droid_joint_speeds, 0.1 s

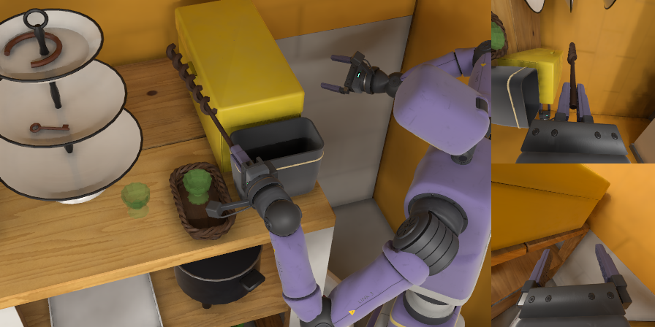R joints 6 99 -29 117 -33 -32 -84, 427 -352 128, 98 -5 -18, 5 -84 54, 68. L joints 38 36 5 125 64 -61 -91, 429 155 279, 82 -57 -1, 1 0 100, 10. Torso joints 375. Camera 3 955 1200, 31 -62 -72, -89 -46 1

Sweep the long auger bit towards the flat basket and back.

[0.00, 0.00, 0.00, 0.00, 0.00, 0.00, 0.01, 0.00, 0.23, -0.58, -0.77, 0.06, -1.10, 0.07, 0.45, 1.00, 0.000]
